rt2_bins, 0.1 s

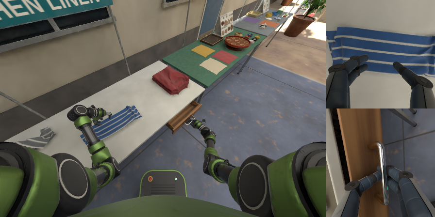R 608 -258 694, 67 35 -65, -49 -45 -75, 0, tips 0 0 139, 12 1 144, -12 -2 143. L 501 439 899, 15 14 -98, 62 -78 -2, 55, tips 0 37 146, 12 -35 147, -12 -35 146. Base. Head 0 55. Camera 107 0 1620, 57 0 -82, 0 -100 0

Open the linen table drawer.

0 123 123 128 128 128 128 255 128 128 128 128 128 128 128 128 128 128 128 128 128 128 128 144 128 128 128 128 128 128 128 128 128 128 128 128 128 128
